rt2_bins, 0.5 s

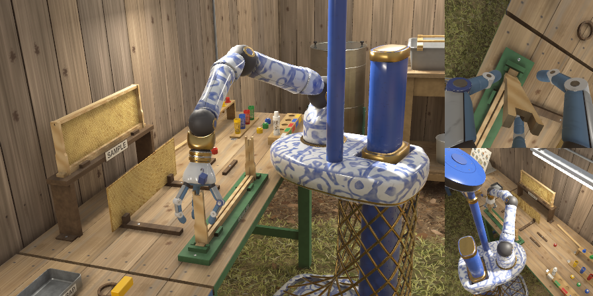R 88 644 101, -10 31 -95, 96 30 0, 68, tips 0 -42 144, 36 21 144, -36 21 144. Base. Camera -729 1493 726, 60 -72 -35, -78 -62 -6

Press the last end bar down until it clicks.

0 127 126 123 73 110 131 133 128 128 128 128 128 128 128 128 128 128 128 128
